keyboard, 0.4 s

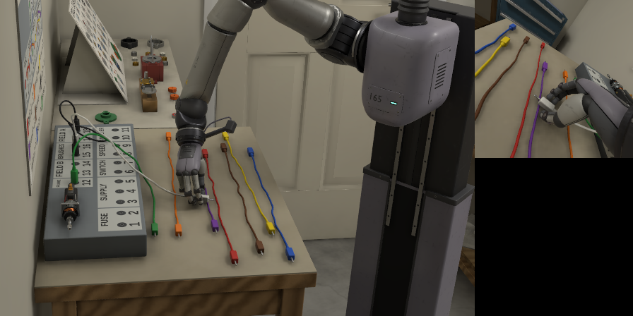R -44 807 1513, 22 97 -11, -24 -6 -97, 23, tips 13 22 104, 20 57 106, 5 57 105, -8 34 55. Base. Camera 1700, 2 42 91, 100 -5 0

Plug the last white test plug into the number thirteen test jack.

> x9 thumb 0 6 1 index 0 -6 0 middle 0 -4 0
